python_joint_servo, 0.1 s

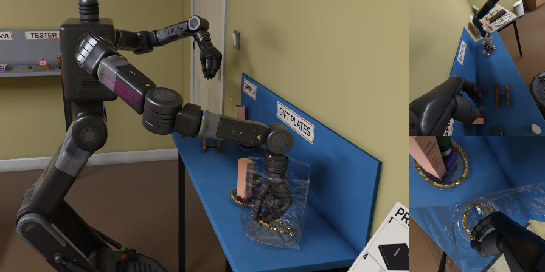R joints 54 58 -57 49 70 -79 -27, 412 -588 57, -60 -24 -76, 74 17 -65, 3, tips 15 38 124, 23 58 125, 7 56 126, -10 40 63, -21 39 57. L joints 70 55 -56 102 99 -76 -27, 450 200 283, 0 0 -100, -34 94 0, 14, tips 15 -32 125, 24 -62 125, 6 -61 125, -10 -40 66, -21 -39 60. Torso joints 362. Base. Camera 41 -1552 648, 21 92 -33, 98 -22 1
right.servo_j([0.941, 1.007, -1.001, 0.864, 1.216, -1.387, -0.480])
right.gripper.move(0.003)
right.move_thumb(0.015, 0.038, 0.124)
right.move_index(0.023, 0.058, 0.125)
right.move_middle(0.007, 0.056, 0.126)
right.move_ring(-0.010, 0.040, 0.063)
right.move_little(-0.021, 0.039, 0.057)
left.servo_j([1.219, 0.967, -0.977, 1.788, 1.728, -1.324, -0.475])
left.gripper.move(0.014)
left.move_thumb(0.015, -0.032, 0.125)
left.move_index(0.024, -0.062, 0.125)
left.move_middle(0.006, -0.061, 0.125)
left.move_ring(-0.010, -0.040, 0.066)
left.move_little(-0.021, -0.039, 0.060)
torso.move(0.362)
base.move(0.000, 0.000, 0.000)

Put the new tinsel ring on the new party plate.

right.servo_j([0.904, 0.998, -0.998, 0.849, 1.219, -1.345, -0.485])
right.gripper.move(0.000)
right.move_thumb(0.015, 0.041, 0.123)
right.move_index(0.023, 0.056, 0.125)
right.move_middle(0.006, 0.054, 0.124)
right.move_ring(-0.010, 0.041, 0.064)
left.servo_j([1.219, 0.966, -0.977, 1.787, 1.728, -1.325, -0.476])
left.gripper.move(0.015)
left.move_index(0.024, -0.061, 0.125)
left.move_middle(0.006, -0.062, 0.125)
left.move_ring(-0.010, -0.041, 0.066)
